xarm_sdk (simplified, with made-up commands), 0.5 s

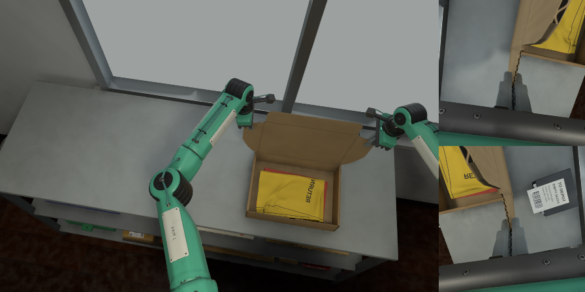R 765 -201 290, 3 25 -97, 100 -7 1, 2. L 773 214 289, 1 -25 -97, -100 -2 -1, 2. Base. Camera 87 224 1457, 45 7 -89, 15 -99 0
right.set_servo_cartesian([765.0, -201.0, 290.5, 179.2, -14.5, 86.2])
right.set_gripper_position(18)
left.set_servo_cartesian([773.0, 214.4, 288.8, -179.6, -14.2, -88.9])
left.set_gripper_position(17)
base.move(0.0, 0.0, 0.0)

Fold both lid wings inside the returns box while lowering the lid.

right.set_servo_cartesian([743.7, -194.8, 291.5, 178.4, -15.1, 61.7])
right.set_gripper_position(0)
left.set_servo_cartesian([751.1, 209.3, 289.7, -179.3, -14.9, -64.6])
left.set_gripper_position(1)
base.move(0.0, -0.1, 0.0)
